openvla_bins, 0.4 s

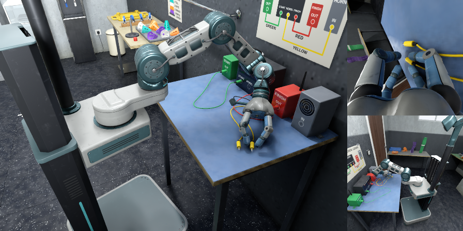R 283 92 861, -24 95 -21, 84 31 45, 33, tips 0 -27 158, 25 0 157, 0 26 157, -27 0 158. Base. Camera 614, -4 -81 -58

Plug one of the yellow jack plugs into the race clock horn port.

128 129 128 128 128 128 38 128 132 127 123 128 128 128 124 128 132 128 128 128 128 128
